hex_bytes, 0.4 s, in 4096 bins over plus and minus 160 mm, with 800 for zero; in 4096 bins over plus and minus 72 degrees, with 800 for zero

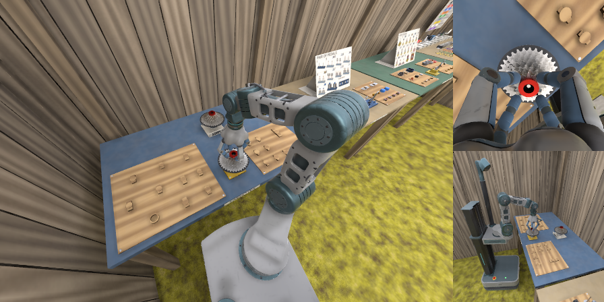R 33 547 455, 0 100 0, 40 0 -92, 47, tips 0 -33 158, 33 0 157, 0 33 158, -33 0 158. Base. Camera 673, 0 76 65, 100 0 0

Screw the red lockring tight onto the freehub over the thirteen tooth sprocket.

7FB7FD8007FF8007F8C8980085B8007A78008008007BA80085B800806800800800
